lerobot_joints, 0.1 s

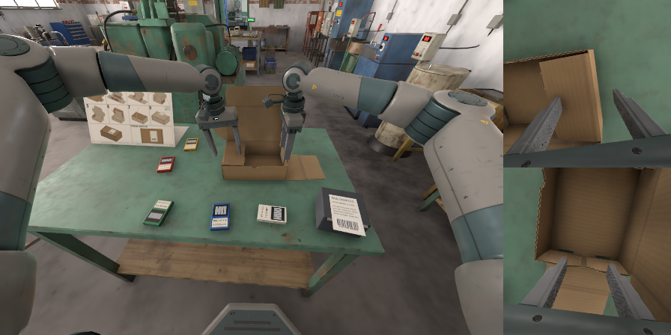R joints 96 26 -88 87 -85 94 -31, 660 -119 84, 1 0 -100, 100 5 1, 65. L joints 111 26 -113 90 113 -71 57, 652 105 81, 0 -13 -99, -1 99 -13, 85. Torso joints 553. Base. Head 1 43. Camera 136 3 483, 73 1 -69, 2 -100 0
{"right_j1.pos": 96.4, "right_j2.pos": 26.2, "right_j3.pos": -88.4, "right_j4.pos": 87.3, "right_j5.pos": -84.8, "right_j6.pos": 94.3, "right_j7.pos": -31.3, "right_grip.pos": 51, "left_j1.pos": 111.2, "left_j2.pos": 26.1, "left_j3.pos": -112.8, "left_j4.pos": 89.9, "left_j5.pos": 113.2, "left_j6.pos": -71.3, "left_j7.pos": 57.5, "left_grip.pos": 66, "t1.pos": 552.8, "forward.pos": 0.0, "left.pos": 0.0, "turn_left.pos": 0.0, "pan.pos": 0.9, "tilt.pos": 43.2}

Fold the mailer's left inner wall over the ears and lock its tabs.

{"right_j1.pos": 95.5, "right_j2.pos": 26.2, "right_j3.pos": -88.9, "right_j4.pos": 87.2, "right_j5.pos": -85.1, "right_j6.pos": 93.7, "right_j7.pos": -31.4, "right_grip.pos": 51, "left_j1.pos": 109.7, "left_j2.pos": 26.7, "left_j3.pos": -112.6, "left_j4.pos": 90.3, "left_j5.pos": 113.2, "left_j6.pos": -68.8, "left_j7.pos": 57.2, "left_grip.pos": 54, "t1.pos": 551.8, "forward.pos": 0.0, "left.pos": 0.1, "turn_left.pos": 0.0, "pan.pos": 0.9, "tilt.pos": 43.2}
